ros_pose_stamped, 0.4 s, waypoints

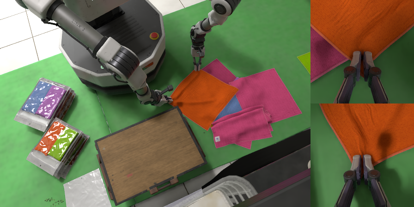R 421 65 26, 11 59 -80, 98 -18 0, 3. L 354 323 25, 45 -28 -85, -54 -84 -1, 4. Camera 822 -259 1166, -35 20 -92, 58 81 -4
right_pose: {position: {x: 0.4210, y: 0.0648, z: 0.0259}, orientation: {x: -0.729, y: -0.607, z: -0.243, w: 0.201}}
right_gripper: {position: 0.0034}
left_pose: {position: {x: 0.3539, y: 0.3226, z: 0.0252}, orientation: {x: 0.923, y: -0.269, z: 0.264, w: 0.074}}
left_gripper: {position: 0.0045}

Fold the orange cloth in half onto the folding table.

right_pose: {position: {x: 0.4215, y: 0.0551, z: 0.0531}, orientation: {x: -0.709, y: -0.605, z: -0.261, w: 0.251}}
right_gripper: {position: 0.0061}
left_pose: {position: {x: 0.3575, y: 0.3130, z: 0.0540}, orientation: {x: 0.914, y: -0.294, z: 0.256, w: 0.109}}
left_gripper: {position: 0.0000}
